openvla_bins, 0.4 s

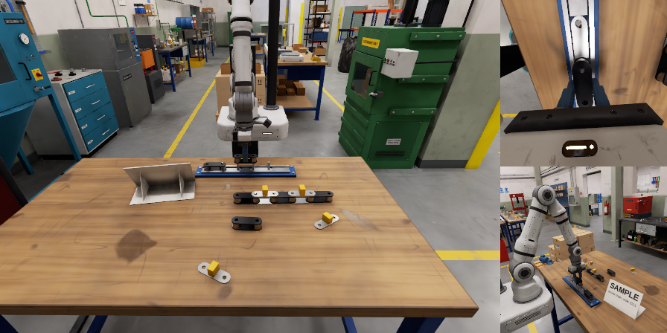R -19 -39 993, 2 86 51, 0 51 -86, 30. Base. Camera 551, -1 -86 -51

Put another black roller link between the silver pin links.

128 147 139 127 129 130 0 128 128 128
